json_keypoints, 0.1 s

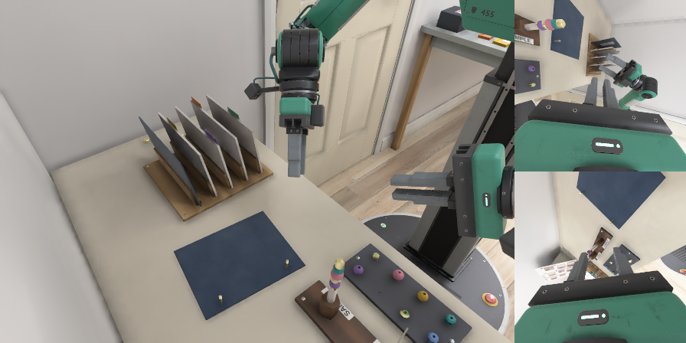R 507 -161 203, 42 44 -79, -69 -42 -60, 50. L 472 12 262, 25 -87 -42, -9 -45 89, 12. Base. Camera 851 152 617, -46 -58 -67, -77 64 -2
{"right": {"points": [457.5, -213.9, 297.8, 531.3, -145.9, 223.3, 483.6, -175.2, 181.9]}, "left": {"points": [441.8, 116.8, 312.8, 470.4, 5.0, 276.2, 473.2, 19.4, 248.2]}, "base": [0.0, 0.0, 0.000]}

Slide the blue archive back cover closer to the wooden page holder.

{"right": {"points": [453.5, -205.8, 292.1, 529.8, -137.9, 220.1, 495.4, -180.5, 177.1]}, "left": {"points": [444.1, 112.6, 316.4, 464.8, 1.4, 273.4, 475.7, 17.6, 248.5]}, "base": [0.0, 0.1, 0.000]}
